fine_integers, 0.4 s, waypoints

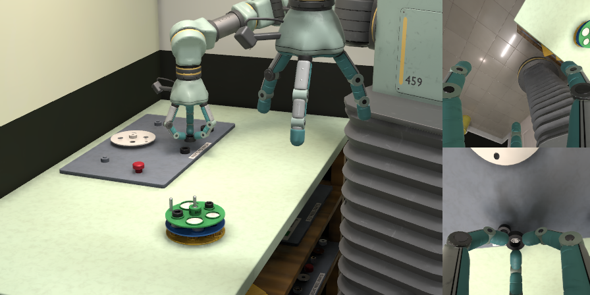R 160 -609 842, 0 0 -100, -98 21 0, 23, tips 0 -21 132, 17 9 132, -17 9 132. L 517 45 1122, 0 0 -100, 0 -100 0, 142, tips 0 82 147, 71 -41 147, -71 -41 147. Base. Camera 1269 656 1430, -65 -68 -34, -72 69 -1
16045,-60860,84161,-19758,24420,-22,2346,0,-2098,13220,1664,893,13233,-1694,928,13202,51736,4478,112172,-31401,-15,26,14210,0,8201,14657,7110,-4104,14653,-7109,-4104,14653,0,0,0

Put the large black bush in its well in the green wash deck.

27405,-47571,87232,-25701,18077,14,858,0,-1798,13021,1115,641,12883,-1192,728,12901,51732,4429,112167,-31400,-14,29,14210,0,8202,14656,7110,-4104,14652,-7109,-4104,14653,-7,-9,5
